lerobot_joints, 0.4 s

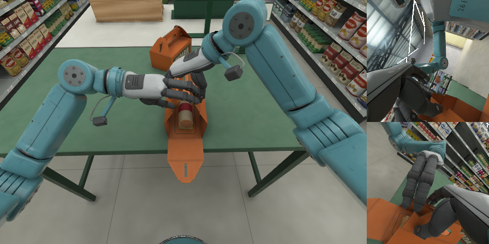R joints 70 13 -41 97 65 -92 -12, 515 -4 146, 0 0 -100, 28 96 0, 66, tips 15 7 124, 21 88 126, 4 88 125. L joints 47 27 -30 108 104 -62 -70, 466 5 172, 22 -72 -66, 32 69 -64, 68, tips 15 -6 124, 21 -88 126, 4 -88 126. Torso joints 222. Base. Head 0 53. Camera 179 0 467, 61 0 -79, 0 -100 0
{"right_j1.pos": 70.1, "right_j2.pos": 12.9, "right_j3.pos": -41.1, "right_j4.pos": 96.7, "right_j5.pos": 65.4, "right_j6.pos": -92.3, "right_j7.pos": -12.5, "right_grip.pos": 69, "right_thumb_x.pos": 14.9, "right_thumb_y.pos": 6.8, "right_thumb_z.pos": 123.6, "right_index_x.pos": 21.0, "right_index_y.pos": 87.6, "right_index_z.pos": 125.9, "right_middle_x.pos": 4.2, "right_middle_y.pos": 87.8, "right_middle_z.pos": 125.5, "left_j1.pos": 47.1, "left_j2.pos": 26.7, "left_j3.pos": -29.7, "left_j4.pos": 108.3, "left_j5.pos": 104.1, "left_j6.pos": -62.1, "left_j7.pos": -69.6, "left_grip.pos": 70, "left_thumb_x.pos": 15.0, "left_thumb_y.pos": -5.6, "left_thumb_z.pos": 124.0, "left_index_x.pos": 21.4, "left_index_y.pos": -88.1, "left_index_z.pos": 125.6, "left_middle_x.pos": 3.7, "left_middle_y.pos": -88.3, "left_middle_z.pos": 125.6, "t1.pos": 221.8, "forward.pos": 0.0, "left.pos": 0.0, "turn_left.pos": 0.0, "pan.pos": 0.1, "tilt.pos": 52.6}

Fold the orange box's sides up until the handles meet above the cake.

{"right_j1.pos": 70.2, "right_j2.pos": 12.8, "right_j3.pos": -41.2, "right_j4.pos": 96.3, "right_j5.pos": 65.8, "right_j6.pos": -92.4, "right_j7.pos": -13.1, "right_grip.pos": 68, "right_thumb_x.pos": 15.8, "right_thumb_y.pos": 6.9, "right_thumb_z.pos": 124.5, "right_index_x.pos": 21.0, "right_index_y.pos": 86.2, "right_index_z.pos": 125.9, "right_middle_x.pos": 4.3, "right_middle_y.pos": 85.4, "right_middle_z.pos": 125.5, "left_j1.pos": 47.2, "left_j2.pos": 27.1, "left_j3.pos": -29.4, "left_j4.pos": 108.4, "left_j5.pos": 104.4, "left_j6.pos": -62.5, "left_j7.pos": -69.5, "left_grip.pos": 69, "left_thumb_x.pos": 15.6, "left_thumb_y.pos": -8.0, "left_thumb_z.pos": 124.4, "left_index_x.pos": 21.4, "left_index_y.pos": -86.2, "left_index_z.pos": 125.6, "left_middle_x.pos": 3.7, "left_middle_y.pos": -85.9, "left_middle_z.pos": 125.6, "t1.pos": 221.8, "forward.pos": 0.1, "left.pos": -0.2, "turn_left.pos": 0.0, "pan.pos": 0.0, "tilt.pos": 52.6}
